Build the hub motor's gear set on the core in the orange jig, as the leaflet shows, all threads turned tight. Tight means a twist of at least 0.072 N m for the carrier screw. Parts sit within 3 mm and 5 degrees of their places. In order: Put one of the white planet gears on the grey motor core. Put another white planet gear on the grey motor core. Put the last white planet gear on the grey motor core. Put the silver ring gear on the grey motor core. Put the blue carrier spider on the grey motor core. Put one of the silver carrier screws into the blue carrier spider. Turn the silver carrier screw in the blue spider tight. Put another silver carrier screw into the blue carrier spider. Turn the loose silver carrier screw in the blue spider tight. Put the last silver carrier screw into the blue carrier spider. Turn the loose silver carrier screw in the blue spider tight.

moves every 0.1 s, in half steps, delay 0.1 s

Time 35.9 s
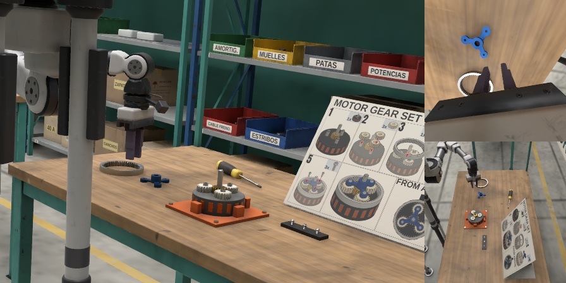C511 R456603692501600499462500408026e368540698

R439514565
R455510545502498502500
R470506530
R485502515
hold
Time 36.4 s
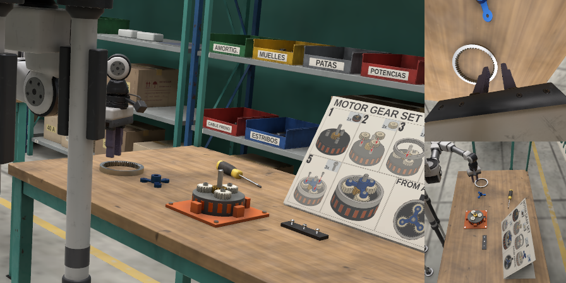C511 R443605705501600500464500407026e354544687

R502500500500500500500
hold
hold
hold
R500516500
R500532502
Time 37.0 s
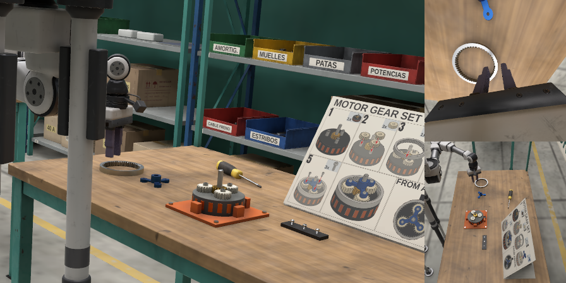C511 R443605706501600500464500407026e354544686

R500544500
R500546500
R500540500
R500528500
R500516500
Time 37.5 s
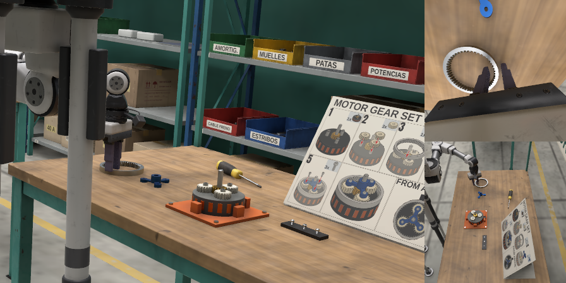C511 R443616706501600500464500407026e355549687

hold
hold
hold
R500498500500500500474
hold
R500500500
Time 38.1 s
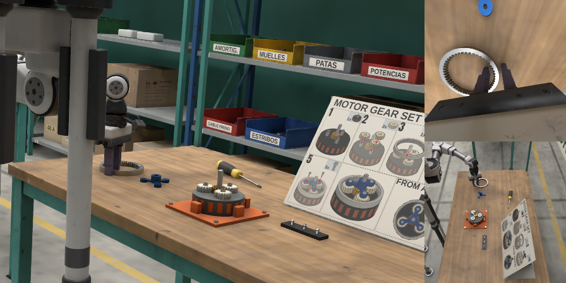C511 R443618706501600500464500407026e355550688

hold
hold
hold
hold
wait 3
R500480500
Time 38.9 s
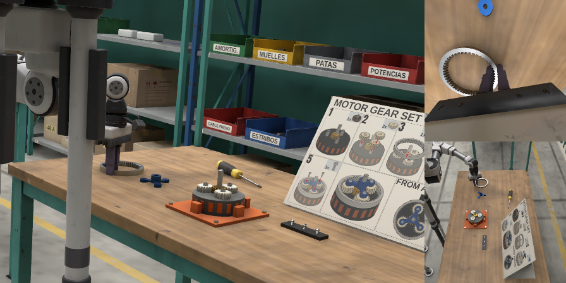C511 R443618706501600500464500407010e355550688

R500456500
R500422502e498470494
R500396500e499458492
R507384491500502500500e506446496
R520390478500506500500e516440503
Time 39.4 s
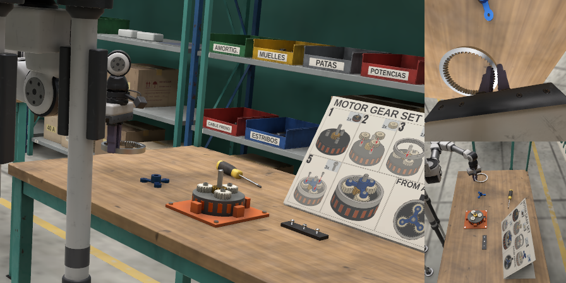C511 R443600705501600500464500407010e354543686

R547424452502510500500e536452523
R571460427502514500500e557464544
R582486414500518500500e576468554
R583496410500520500500
R581498408500520498500
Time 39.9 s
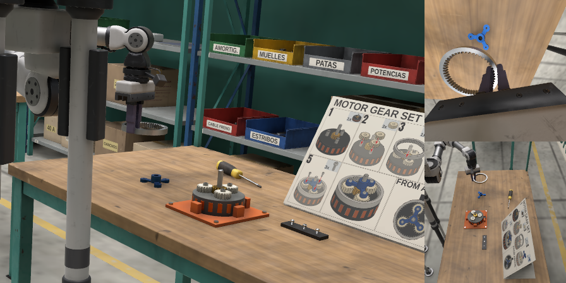C511 R459586689500600500453500412010e366531694

R579498406500518498500
R577500404500518498500
R579500404500518500500e640488546
R577498404500518500500e651506541
R575498402502518498500e652494521
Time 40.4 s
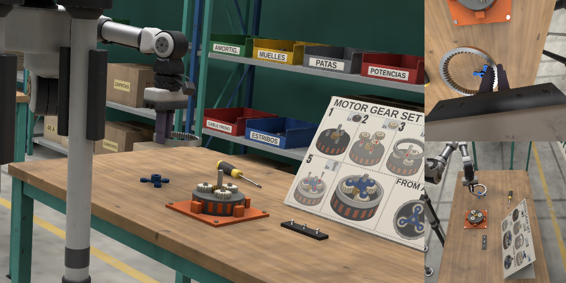C511 R480586664500600499438499421010e398524708

R573500400502518498500e655506510
R569500399500518498500e656512496
R565510403500516498500e645504479
R560524413500514498500e626496469
R541546437500510498500
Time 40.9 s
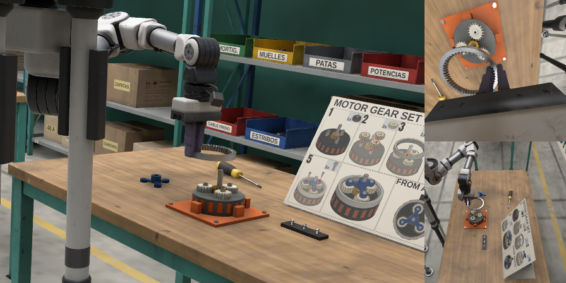C511 R499588638500600500426500432010e439525709

R525560464
R511554485500502498500
R504538498
R500518502
hold
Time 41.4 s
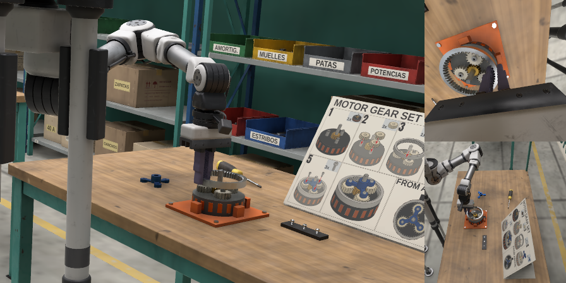C511 R504600631500600499424499435010e455528706

hold
R500506502502498498500
R500512500504498496500
R500510500
R500504500
R500504502
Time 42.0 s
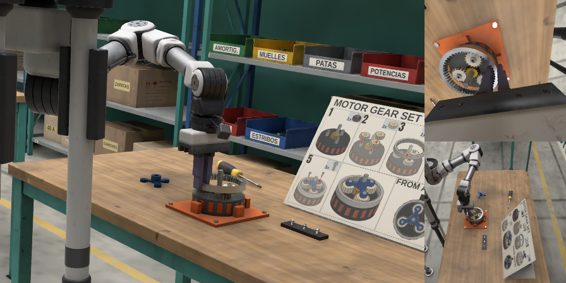C511 R504602631502600501424502435010e455529706

R500504500
R500504500
R500506500
hold
hold
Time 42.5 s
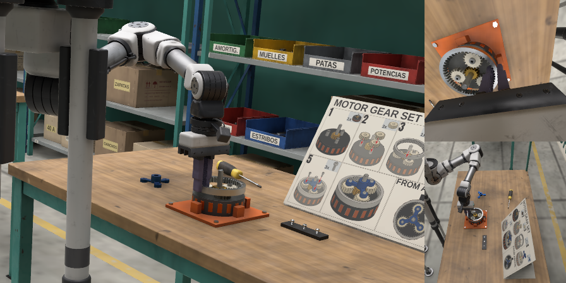C511 R504604631502600501425502434010e455529706

hold
R500500500
R500504500
R500506500
R500506500
R500508500
